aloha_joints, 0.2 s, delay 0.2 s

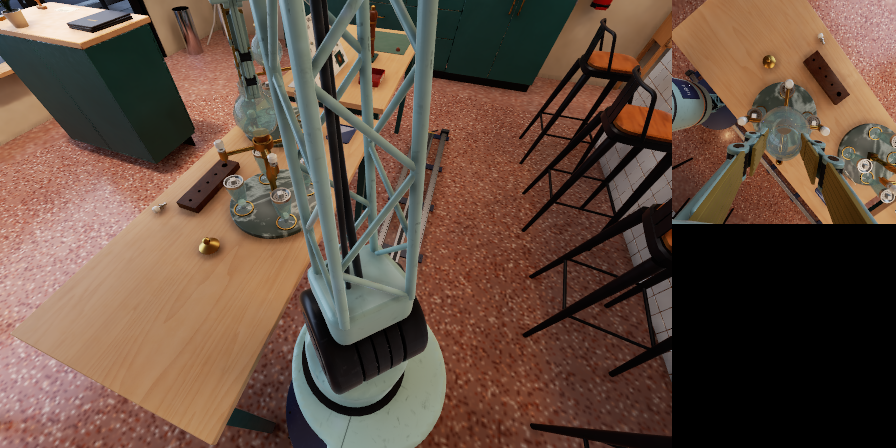R joints 44 11 110 0 59 -89, 460 -410 422, 0 0 -100, 71 -70 0, 57. Torso joints 54. Base. Camera 9 140 727, 24 -58 -78, -93 -38 0
[0.762, 0.190, 1.917, 0.002, 1.035, -1.554, 0.32, 0.054, 0.000, 0.000, 0.000]

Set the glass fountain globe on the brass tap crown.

[0.762, 0.197, 1.931, 0.002, 1.016, -1.553, 0.27, 0.054, 0.000, 0.000, 0.000]
